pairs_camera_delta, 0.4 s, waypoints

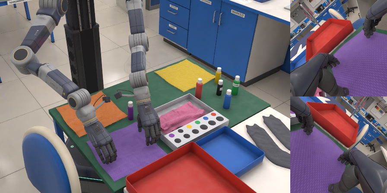R -153 219 1297, 5 81 59, 65 42 -63, 75, tips 15 2 125, 21 92 126, 4 92 125, -13 92 122, -28 94 107. L -3 164 1377, -5 84 54, -41 -51 75, 76, tips 15 -1 124, 21 -92 126, 4 -92 125, -12 -93 122, -28 -94 107. Base. Camera 958, 0 -82 -57

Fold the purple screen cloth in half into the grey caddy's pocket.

R: position x=+0 y=+15 z=+10 rotation rx=+0.0 ry=-0.5 rz=+0.2 grip=+1 thumb thumb_x=+0 thumb_y=+0 thumb_z=+0 index index_x=+0 index_y=+0 index_z=+0 middle middle_x=+0 middle_y=+0 middle_z=+0 ring ring_x=+0 ring_y=+0 ring_z=+0 little little_x=+0 little_y=+0 little_z=+0 | L: position x=+0 y=+15 z=+10 rotation rx=-0.2 ry=-0.4 rz=-0.3 grip=+1 thumb thumb_x=+0 thumb_y=+0 thumb_z=+0 index index_x=+0 index_y=+0 index_z=+0 middle middle_x=+0 middle_y=+0 middle_z=+0 ring ring_x=+0 ring_y=+0 ring_z=+0 little little_x=+0 little_y=+0 little_z=+0 | base forward=+0 left=+0 turn_left=+0.0
